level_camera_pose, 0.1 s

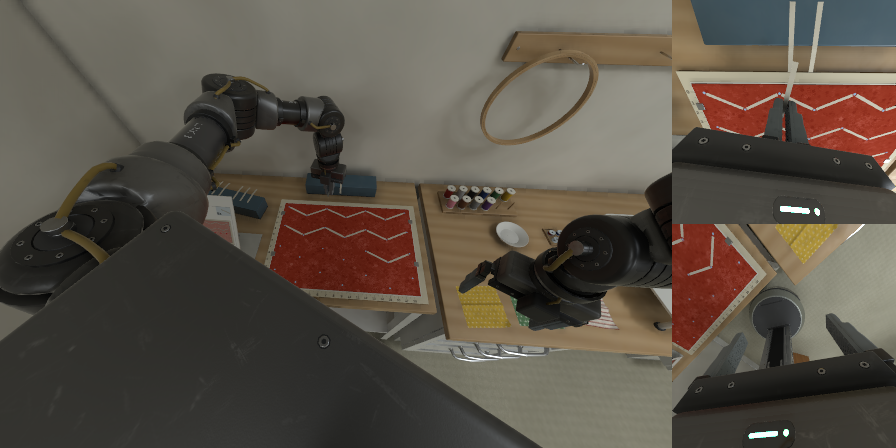R 292 412 105, 0 100 0, 85 0 -53, 110. L -25 617 563, 0 100 1, 96 0 -28, 6. Base. Head 32 56. Camera 1521, 0 83 56, 100 0 0
R573603276500600500585500447110 L494654391500600501596500472006 B500500500 E500500

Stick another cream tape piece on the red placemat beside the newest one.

L499654375500600500586500449007
